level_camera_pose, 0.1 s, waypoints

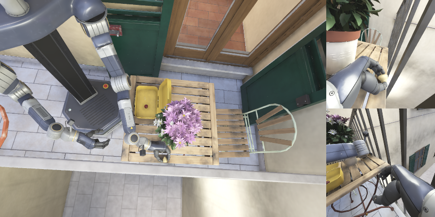R -209 979 145, 68 62 40, 57 -10 -82, 56, tips 14 11 124, 24 82 126, 7 82 125, -10 40 66, -21 39 59. L 138 988 25, 41 63 -66, -90 14 -42, 20, tips 15 -24 124, 24 -61 125, 6 -57 126, -9 -40 66, -21 -39 60. Camera 1710, 12 94 31, 99 -13 0
R448745286568562540557490418056t500500500i500500500m500500500r500500500l500500500 L535747256541563434410514458020t500500500i500500500m500500500r500500500l500500500

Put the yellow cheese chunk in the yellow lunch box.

R448745286568561540558490419056t500500501m500499500l501500500 L534744257541563434411513457003t501488498i499503499m500503498r500500498l500500498
